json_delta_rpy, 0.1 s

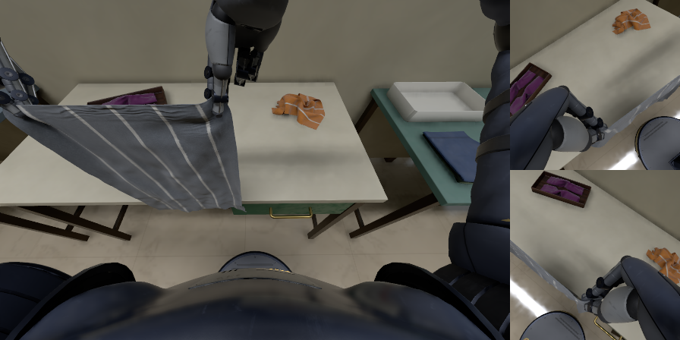R 328 52 1251, -35 24 -91, 92 25 -29, 0, tips 15 40 125, 25 46 124, 6 51 127, -10 43 56, -22 42 51. L 325 329 1251, -34 -26 -91, -93 20 29, 0, tips 14 -42 125, 24 -47 125, 7 -50 127, -10 -43 56, -22 -42 51. Base. Head 0 57. Camera 120 0 1404, 54 0 -84, 0 -100 0

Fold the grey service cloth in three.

{"right": {"position": {"x": -0.2, "y": 0.4, "z": -13.2}}, "left": {"position": {"x": -0.2, "y": -0.7, "z": -12.9}}}
